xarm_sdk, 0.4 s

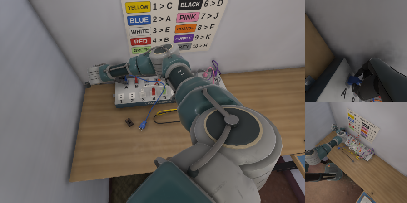R 596 -319 69, -33 -44 -84, 78 -62 1, 2, tips 12 39 123, 14 68 126, 6 44 70, -10 41 61, -21 40 55. Base. Head -45 57. Camera 102 -52 694, 38 -38 -84, -71 -71 0
arm.set_servo_cartesian([596.4, -319.0, 69.0, 179.0, 33.1, 51.1])
arm.set_gripper_position(15)
arm.move_thumb(12.3, 39.4, 122.6)
arm.move_index(14.4, 68.2, 125.9)
arm.move_middle(6.2, 43.9, 69.5)
arm.move_ring(-9.6, 40.6, 61.4)
arm.move_little(-20.8, 40.1, 55.3)
base.move(0.0, 0.0, 0.0)
head.move(-44.8, 57.3)

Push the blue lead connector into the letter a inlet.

arm.set_servo_cartesian([587.9, -315.8, 60.5, 180.0, 33.2, 51.7])
arm.set_gripper_position(0)
arm.move_thumb(20.0, 75.0, 102.3)
arm.move_index(23.7, 23.2, 103.0)
arm.move_middle(6.2, 43.9, 64.7)
arm.move_ring(-9.5, 41.6, 57.1)
arm.move_little(-21.1, 40.9, 52.2)
base.move(-0.2, 0.1, 0.0)
